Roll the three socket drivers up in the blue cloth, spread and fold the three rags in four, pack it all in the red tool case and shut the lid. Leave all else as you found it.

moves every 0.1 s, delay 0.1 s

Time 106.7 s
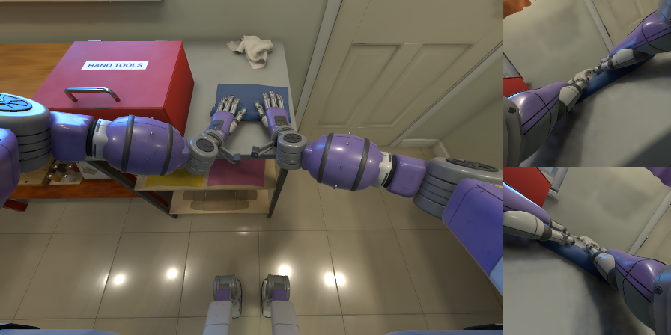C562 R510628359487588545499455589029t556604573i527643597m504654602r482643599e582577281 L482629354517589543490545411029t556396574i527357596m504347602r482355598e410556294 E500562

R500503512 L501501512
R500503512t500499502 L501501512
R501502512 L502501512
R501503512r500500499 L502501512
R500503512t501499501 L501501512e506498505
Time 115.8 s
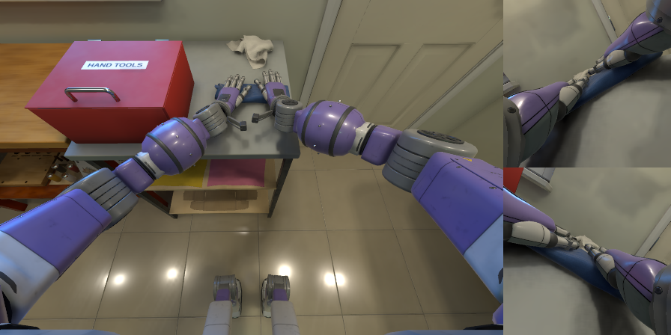C562 R510628385487589545498455589030t557604574i527643597m504654602r482645598e569573292 L485630381517588543489545412029t556396574i527356596m504347602r483355597e428587279 E500562

R500493500 L499496500t499500501
R500488500e505492503 L500492500t499500501e494495503
R500487500e505491504 L500489500
R500488500 L500487500t501500500r500500499
R500491500 L500489499
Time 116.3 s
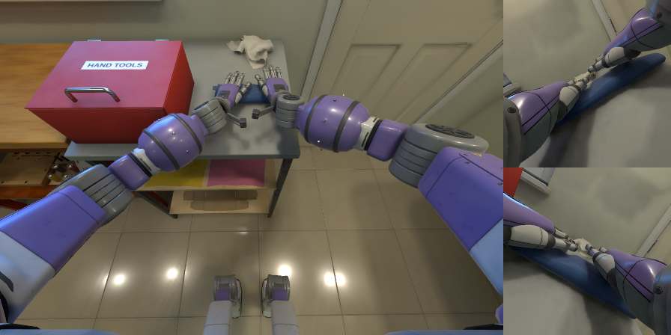C562 R510623385487589545499455589029t555604574i527643597m504654602r482645598e571570293 L484626381517589543490545411030t556396575i526357597m504347602r482356598e426585280 E500562

R500493495 L499490495
R500494489 L498491489t499499500
R501496480 L497492481
R502496475 L497492476
R502498475 L497493476
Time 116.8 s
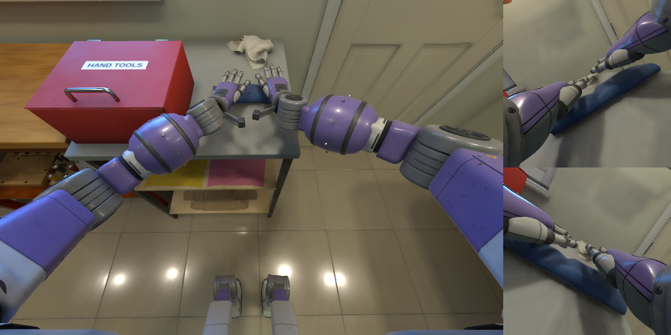C562 R511620379487589545498455589029t555604574i527643597m504654602r482645598e575569291 L484621375517589543490545411029t556396575i526357597m504347602r482356597e422585278 E500562

R502498479e512500493 L497495479
R501500487e508499497 L498498487
hold
L500501500
R500500500
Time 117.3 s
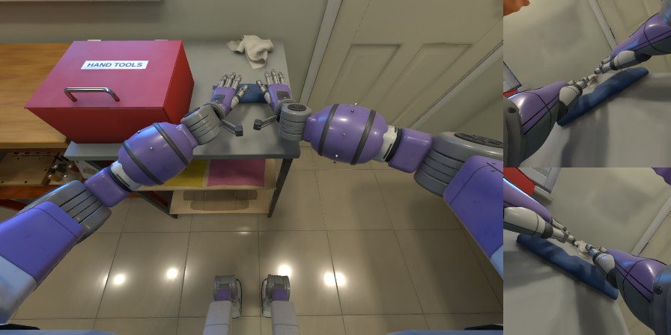C562 R511619372487589545499455589029t555604574i527643597m504654602r482645598e580570288 L483619368517589543490545411029t556396574i526357597m504347602r482356597e417587273 E500562

hold
Le504505495
Le512513488
Le519519483
Le522520483
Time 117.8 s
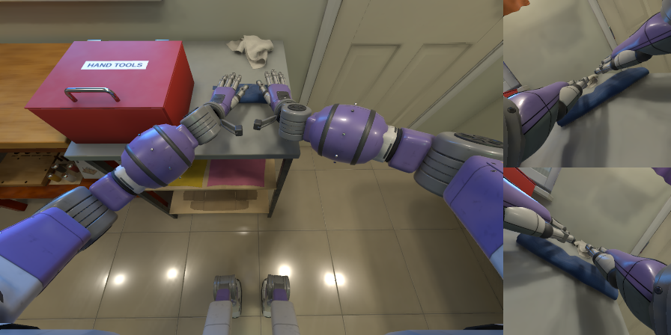C562 R511619372487589545498455589029t555604574i527643597m504654602r482645598e580570288 L483619368517589543489545411029t556396574i526357597m504347602r482356597e419589271 E500562

L500500500i501500500e524519483
Le526517484
Le521512487
hold
hold
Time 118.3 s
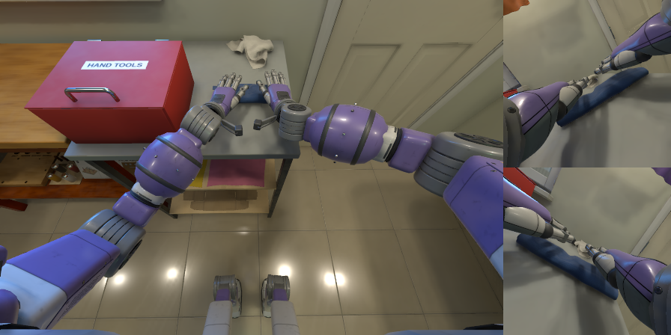C562 R511619372487589545498455589029t555604574i527643597m504654602r482645598e580570288 L483619368517589543490545411029t556396574i527357597m504347602r482356597e431598263 E500562

hold
R500507500 L500508500
R500514500 L500515500
R500517500 L500517500
R500514500 L500513500
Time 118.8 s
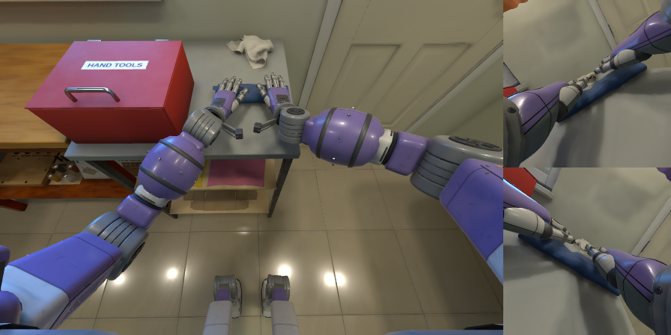C562 R511623372487589545498455589029t555604574i527643597m504654602r482645598e579571288 L483623368517589543490545411029t556396574i527357597m504347602r482356597e432599262 E500562

R500510500 L500510500
R499507500 L500507500
R500504500 L500504500
R500503500 L500503501
R500502505 L501502505
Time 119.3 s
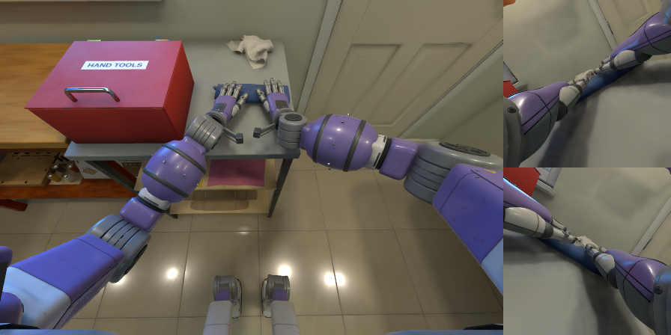C562 R511627372487589545498455589029t555604574i527643597m504654602r482645598e577574287 L483627368517589543490545411029t556396574i527357597m504347602r482355597e433599261 E500562

R500502509 L501502509
R500501512 L501502511r500500501
R500501512 L501502512
R500501512e493496507 L501502512
R500500512 L502501512
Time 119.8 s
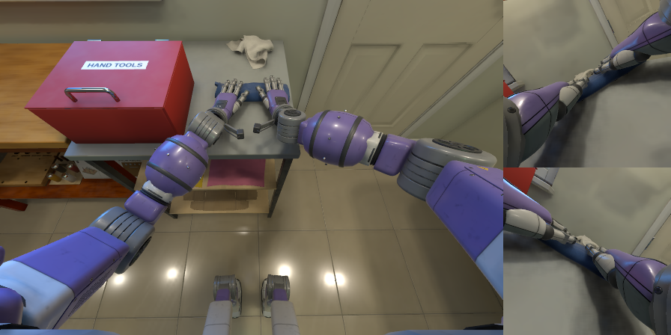C562 R511628377487589544498455589029t555604574i527643597m504654602r482645597e575574288 L483628373517589543490545411029t556396574i527357597m504347602r482354596e435598264 E500562

R500500512 L502502511
R499501511 L502502511
R500500511 L501502511
R500500512 L501501512r501501502
R500500512 L501501512
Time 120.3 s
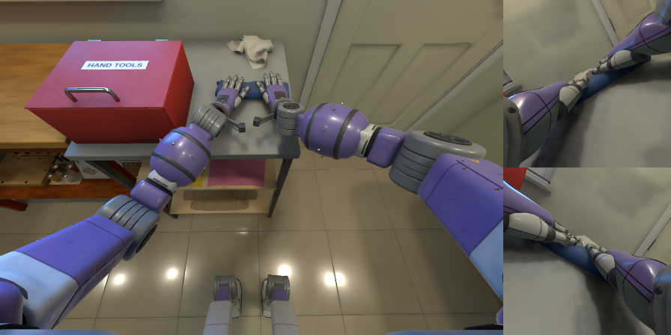C562 R511628383487589544498455589029t555604574i527643597m504654602r482645597e571572291 L484629379517589543490545411029t556396574i527357597m504347602r482355597e438596270 E500562

R500500512 L502501512
R500500512 L502502511r500501501
R500500511 L501502511r500501500
R500499511 L501502512
R499499512 L501501512r500501500
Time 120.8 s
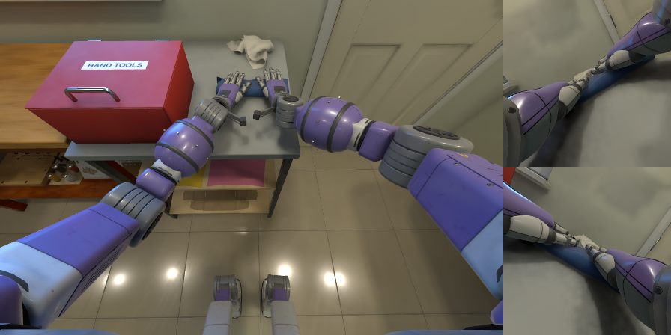C562 R511628389487589544498455589029t555604574i527643597m504654602r482645597e567571293 L484629385517589543489545411029t556396574i527357597m504347602r483356598e440593275 E500562

R500499512 L501501512
R500499511 L501501511r499500500
R500500507 L501500507r499499500
hold
R500500500
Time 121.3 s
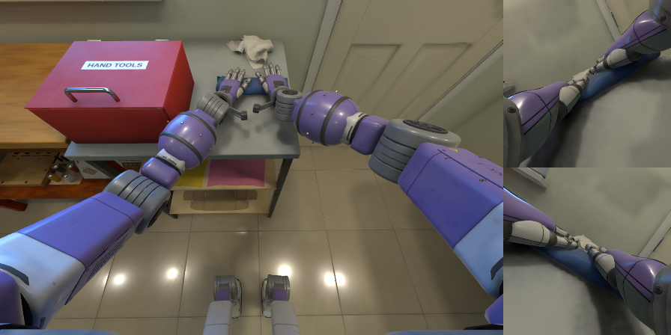C562 R511628394487589544498455589029t555604574i527643597m504654602r482645597e562570295 L485630390517589543490545411029t556396574i527357597m504347602r482355597e443590280 E500562

hold
Lr501500500
R500499500 L500500500
R500495499 L500495499
R500490498e508492503 L500489498
R500484496 L500484496
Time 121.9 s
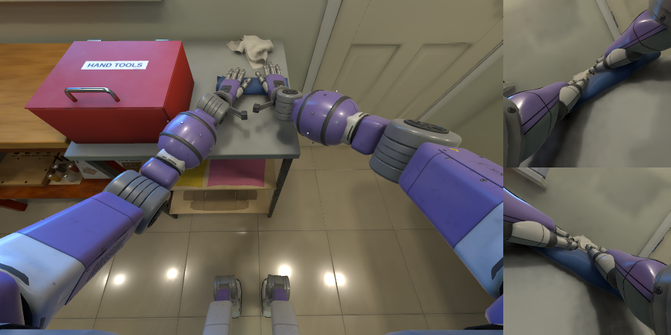C562 R511627393488589545498455589029t555604574i527643597m504654602r482645597e563570295 L485629389517589543490545411029t556396574i527357597m504347602r483355598e443590280 E500562

R501481494 L500482494
R500480492 L500480492
R501480491 L500480491
R503479486499500500500 L501480486
R507479479498500500500 L502480481498499501500
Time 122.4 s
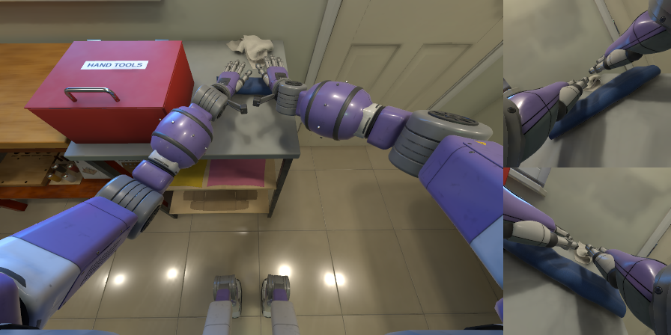C562 R511617390487589545498455589029t555604574i527643597m504654602r482645597e570566296 L485619386517589543490545411029t556396574i527357597m504347602r483355598e439591277 E500562

R513478470496500499500e533485492 L505479474497498502500e493505491
R519478462494500499500e538482488 L507479469495498502500
R524478456493500499500e541481483 L508480464494497502500
R526479454493500499500e541482479 L509481463493497503500
R527480456493500500500e538481478 L510482465493497503500e497501499
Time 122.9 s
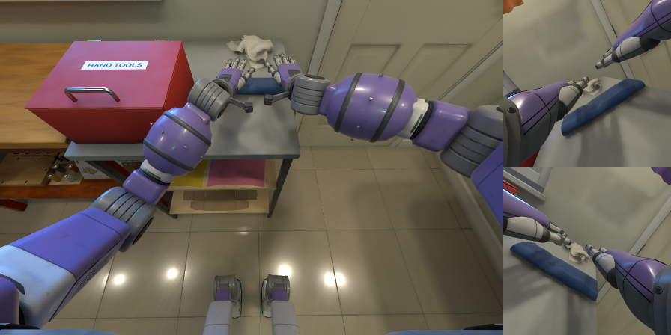C562 R519606373489592538498461592029t555604574i527643597m504654602r482645597e587559290 L487609372513592538492539408029t556396574i527357597m504347602r483355598e436594272 E500562

R527482459493500500500e535481477 L510485468493498503500e496498504
R529484462493500500500e532480475 L511487472492498502500e503498505
R531484464493500499500 L513489474491498502500e505495508
R534485465493500500500 L516490476491498502500e505492513
R536485466494500500500 L517490477491498502500e505489517
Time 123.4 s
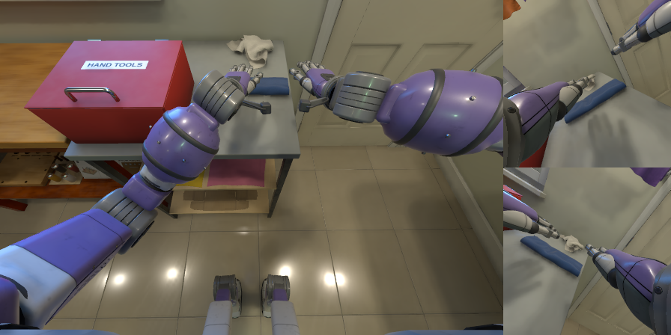C562 R534597352489595528498472596029t555604574i527643597m504654602r482645597e605549278 L493601355508596526494527404029t556396574i527357597m504347602r483355598e437594273 E500562

R535487468494500500500 L517491478491499502500e506488518
R534487471494500500500 L516492480491499502500e507487518
R528490477495500500500 L513495485492499502500e507490515
R522493483497500500500 L510496489494499501500e507492511
R512497491498500500500 L506498494e504495506
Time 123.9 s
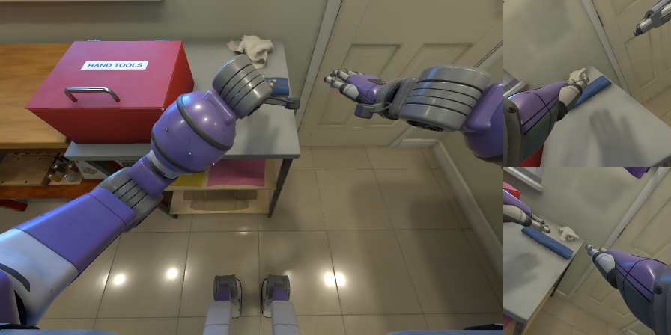C562 R551590336489598519498481598029t555604574i527643597m504654602r482645597e618538259 L501597344504599512496512401029t556396574i527357597m504347602r483355598e439588281 E500562

R504499497
L500501500499500500500
hold
hold
hold
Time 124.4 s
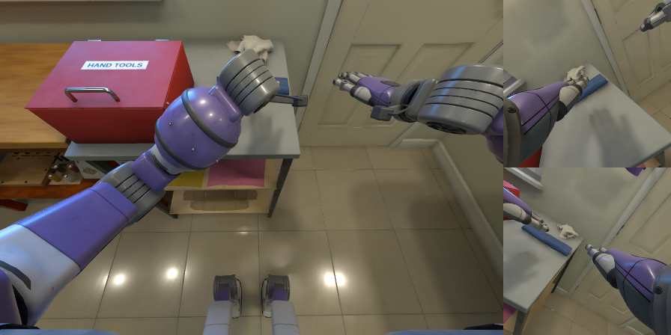C562 R554589333489598517498483598029t555604574i527643597m504654602r482645597e620536255 L502597342504600508497509400029t556396574i527357597m504347602r483355598e441587283 E500562

Lt510508504i499504505m500502502r500501500
Lt523532520i497513513m500512510r500506506
Lt514562538i495529523m500527518r502514513
Lt481586546i495530521m500535519r503521517
Lt442587531i497520512m499528512r504523515
Lt449554514i499512506m500519506r503523511
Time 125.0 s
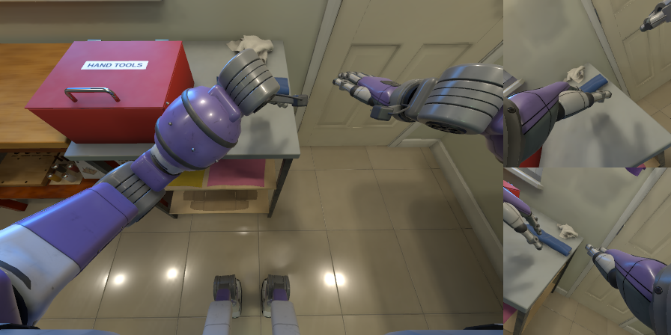C562 R554589333489598517498483598029t555604574i527643597m504654602r482645597e620536255 L502597342504600508497509400061t572453611i522382619m504372620r485368610e441587283 E500562

Lt465530499m500511502r502517506
hold
Lt493506498m500503500
Rt510492505i499496506m500497503
Rt522469520i497487514m500487512r501494506
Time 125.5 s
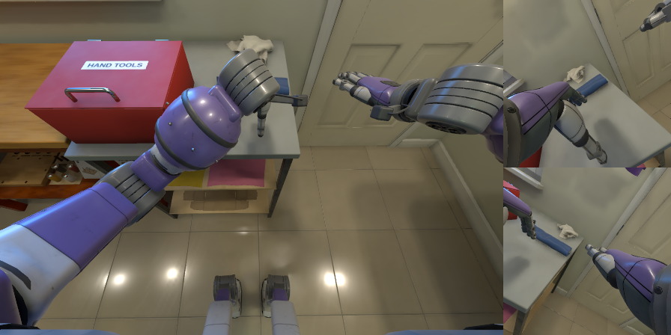C562 R554589333489598517498483598029t555604574i527643597m504654602r482645597e620536255 L502597342504600508497509400096t517511623i521396625m504393625r488393621e441587283 E500562

Rt516439537i495472522m500472518r503485514
Rt483416545i496472520m500465519r504473519
Rt445413532m500469511r504476515
Rt444440513i499487506m500479505r503478510
Rt468469500r501487505
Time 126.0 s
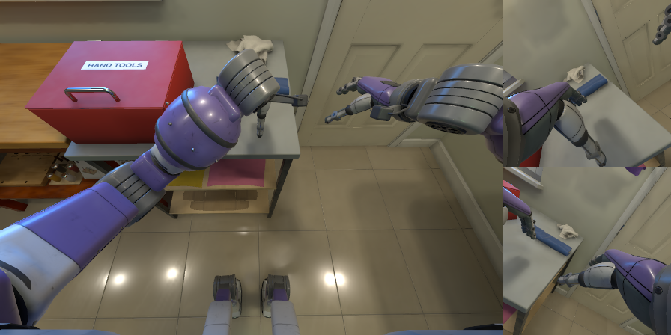C562 R554589333489598517498483598080t553520624i522614621m504617624r486620616e620536255 L502597342504600508497509400096t515512623i521396625m504393625r488393621e441587283 E500562

Rt486488497
Rt494496499r500497501
Rt495498499
Le490491509
L501500501e479478519
